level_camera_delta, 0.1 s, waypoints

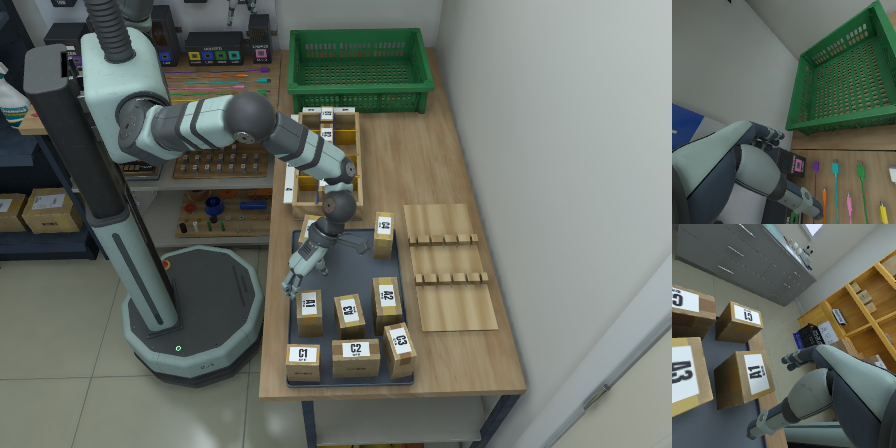R -63 962 637, 0 100 0, -79 0 -62, 80, tips 12 -7 104, 20 86 105, 5 86 105, -9 34 55. L -293 815 1525, 1 100 0, -67 1 -74, 81, tips 13 10 103, 18 -89 104, 3 -89 105, -11 -90 102. Base. Camera 1098, 0 77 64, 100 0 0

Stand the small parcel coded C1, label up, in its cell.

R493507381500562500499t500500500i500500500m500500500r500500500 L500500500500502500500 B500500500
